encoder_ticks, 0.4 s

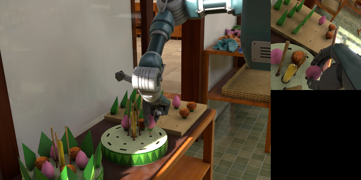R joints 87 0 -123 98 -99 97 15, 417 17 114, 17 0 -99, 0 -100 0, 27, tips 15 25 124, 23 67 126, 6 68 125, -10 41 61, -22 40 55. Torso joints 821. Base. Camera -67 937 601, 47 -81 -34, -87 -49 -4
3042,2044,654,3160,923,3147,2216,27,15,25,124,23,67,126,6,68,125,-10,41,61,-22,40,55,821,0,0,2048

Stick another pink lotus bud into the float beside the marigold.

3013,2035,634,3132,901,3129,2215,12,16,30,124,23,65,125,6,66,125,-10,41,62,-21,39,56,821,0,0,2048
